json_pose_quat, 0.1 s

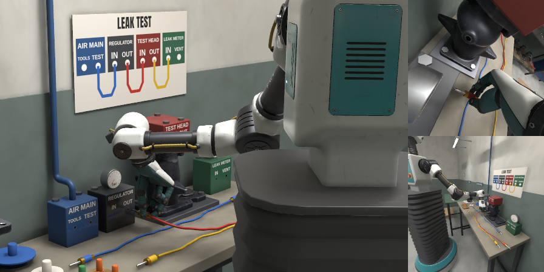R 319 -574 853, 17 20 -97, -74 -62 -25, 7, tips 15 33 125, 24 55 127, 6 54 125, -10 42 56, -22 41 51. Base. Camera 230 1004 1411, -3 -97 -22, -100 3 1
{"arm": {"position": [0.319, -0.574, 0.853], "rotation": [0.125, -0.899, 0.418, -0.034], "gripper": 0.007, "thumb": [0.015, 0.033, 0.125], "index": [0.024, 0.055, 0.127], "middle": [0.006, 0.054, 0.125], "ring": [-0.010, 0.042, 0.056], "little": [-0.022, 0.041, 0.051]}, "base": [0.000, 0.000, 0.000]}

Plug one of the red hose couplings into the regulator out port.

{"arm": {"position": [0.325, -0.581, 0.853], "rotation": [0.127, -0.897, 0.423, -0.029], "gripper": 0.000, "thumb": [0.023, 0.083, 0.095], "index": [0.018, 0.028, 0.112], "middle": [0.005, 0.032, 0.111], "ring": [-0.011, 0.042, 0.056], "little": [-0.021, 0.041, 0.051]}}
